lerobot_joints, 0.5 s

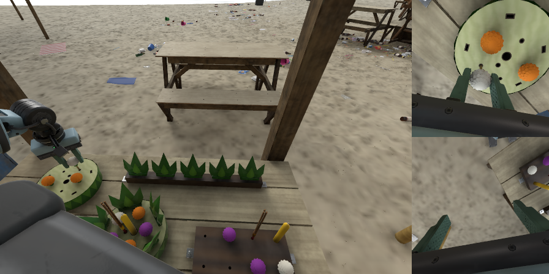R joints 9 118 31 129 -57 86 -132, 325 -327 336, 0 0 -100, 0 100 0, 110. L joints 104 96 -100 101 -97 72 -119, 347 609 93, 6 8 -99, -82 57 0, 33. Torso joints 465. Base. Head 23 42. Camera 153 32 570, 68 29 -67, 39 -92 0
{"right_j1.pos": 8.5, "right_j2.pos": 118.3, "right_j3.pos": 30.8, "right_j4.pos": 128.5, "right_j5.pos": -57.1, "right_j6.pos": 86.1, "right_j7.pos": -132.3, "right_grip.pos": 100, "left_j1.pos": 104.5, "left_j2.pos": 96.1, "left_j3.pos": -100.3, "left_j4.pos": 100.5, "left_j5.pos": -97.5, "left_j6.pos": 72.3, "left_j7.pos": -118.9, "left_grip.pos": 30, "t1.pos": 465.1, "forward.pos": 0.0, "left.pos": 0.0, "turn_left.pos": 0.0, "pan.pos": 22.7, "tilt.pos": 42.1}

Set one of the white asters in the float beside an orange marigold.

{"right_j1.pos": 8.5, "right_j2.pos": 118.3, "right_j3.pos": 30.8, "right_j4.pos": 128.5, "right_j5.pos": -57.1, "right_j6.pos": 86.1, "right_j7.pos": -132.3, "right_grip.pos": 100, "left_j1.pos": 102.6, "left_j2.pos": 95.1, "left_j3.pos": -101.8, "left_j4.pos": 99.4, "left_j5.pos": -97.8, "left_j6.pos": 69.0, "left_j7.pos": -118.6, "left_grip.pos": 28, "t1.pos": 465.1, "forward.pos": 0.0, "left.pos": 0.0, "turn_left.pos": 0.0, "pan.pos": 22.7, "tilt.pos": 42.1}
